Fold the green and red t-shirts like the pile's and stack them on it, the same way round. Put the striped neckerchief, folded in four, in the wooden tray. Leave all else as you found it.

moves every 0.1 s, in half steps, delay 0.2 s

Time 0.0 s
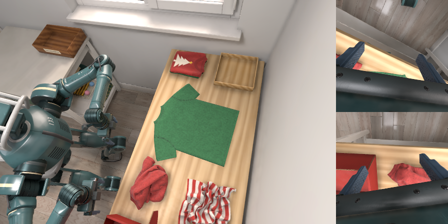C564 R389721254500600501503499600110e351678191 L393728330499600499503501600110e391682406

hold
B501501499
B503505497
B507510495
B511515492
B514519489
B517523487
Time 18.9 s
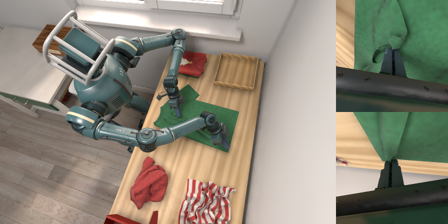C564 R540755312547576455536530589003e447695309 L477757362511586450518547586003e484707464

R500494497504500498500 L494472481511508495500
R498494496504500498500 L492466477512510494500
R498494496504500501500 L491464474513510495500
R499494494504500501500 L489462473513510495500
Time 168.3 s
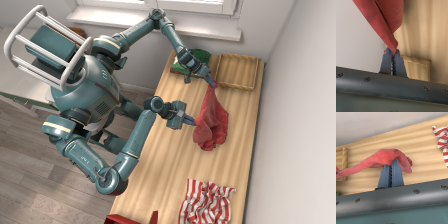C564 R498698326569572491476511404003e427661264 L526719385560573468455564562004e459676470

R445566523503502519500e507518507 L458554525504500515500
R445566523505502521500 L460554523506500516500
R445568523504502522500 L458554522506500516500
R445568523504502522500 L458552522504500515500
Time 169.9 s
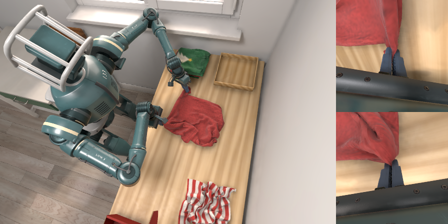C564 R451749349518598503469509406003e432688273 L490754401523594476436533569004e448681480

R463524515503500509500 L473508501503502509500
R476516510501500506500 L482506502503500507500
R488508504
R496502502502500501500
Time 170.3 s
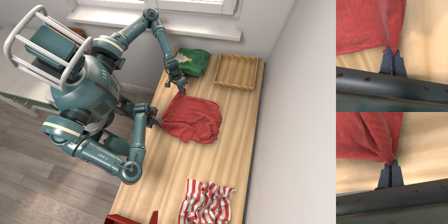C564 R442756353510599506468509406003e432694275 L483757402515596478434526571004e447682481

hold
hold
L500500500
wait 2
R498498499 L498492499502500501500
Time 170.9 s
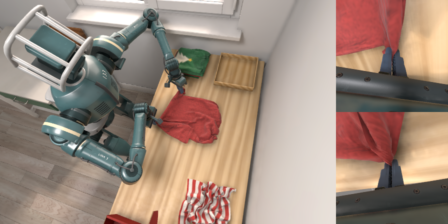C564 R441756353509599507468510406003e431695275 L482757402514597478434526570004e447682481

R497496500 L498484499503502502500e507488497
R496494499 L498474499505502503500
R494492501 L498466499508502506500
R493490500 L498460496510502507500
R493490500 L497458493510502507500
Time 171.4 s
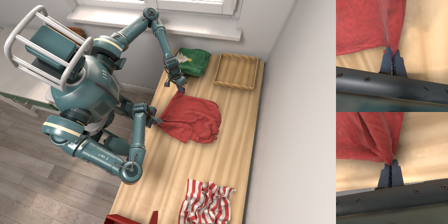C564 R440756353509599507468510406003e432695275 L482754402513597480434523571004e448680480

R496490499 L499456492510502507500
R497488500 L499456492510504507500
R497488500500502500500 L498454489510504510500
R497486500 L499452487511504512500
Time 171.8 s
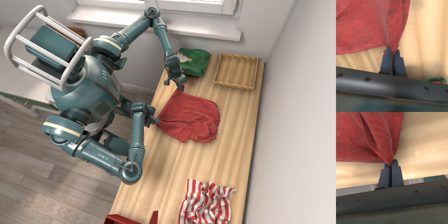C564 R439754353509599507468510406003e432695275 L482745400508599487434515574004e451678478

R500486500500504503500 L500452483514506515500
R503486500 L501454481516506516500
R503490500500504503500 L502462480514506515500
R501494498502504501500 L504476481514508512500
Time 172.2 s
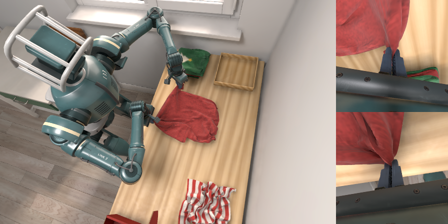C564 R439751353509599507466509406003e432693275 L481735398499600495436503577004e458676472

R501498498502506501500 L511496481513512509500
R503502500500506503500 L519512479511516508500
R503506500502506504500 L529524479511516505500
R503508500502504504500 L535530478509518504500
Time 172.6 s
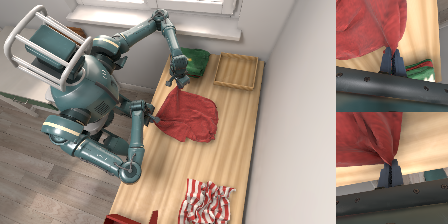C564 R439749353507599508463510407003e432693274 L482730393491599506442490581004e465674462

R501508498500504503500 L536532476509518504500
R502508501500506503500 L536534476509518504500
R502510501500506503500 L532532476509516504500
R503508500502504501500 L527530475506514502500e518502454
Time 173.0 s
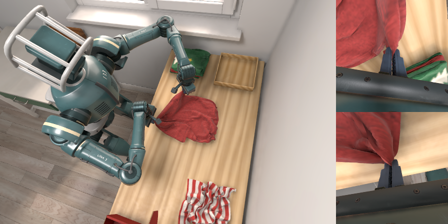C564 R440751353505600508460509409003e431694274 L489735388488598514453481586004e471676452

R501508498502504501500 L523530477504514501500e513504460
R501508498500504500500 L522530476502514501500
R501510498500504500500 L520532475502512501500
R501508498500504500500 L518532474502512501500
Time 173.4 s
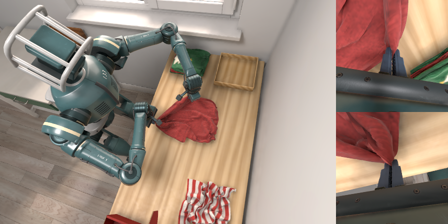C564 R440752353504600509457510410003e431695274 L495742383488597521463476590004e475678442

R502508497500504500500 L518532471503512502500
R501510498500504500500 L517532473503512502500
R501510498500504500500 L513530475502510501500
R501506498500504500500 L510526478500510500500
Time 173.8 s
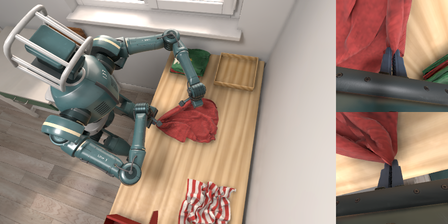C564 R440754353504600508454510412003e430696274 L499749377488596524472474592004e477681433

R501504498 L507520483501508498500
R501504498500502500500 L505514489
L503506495500502500500
hold
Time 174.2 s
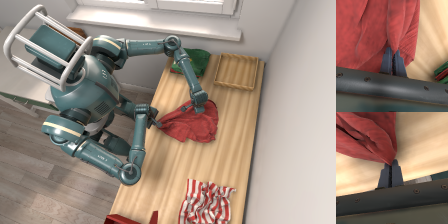C564 R441756352504600508452509413003e430697274 L501755372489596526478473594004e477684426

hold
hold
L500500500500500500510
hold
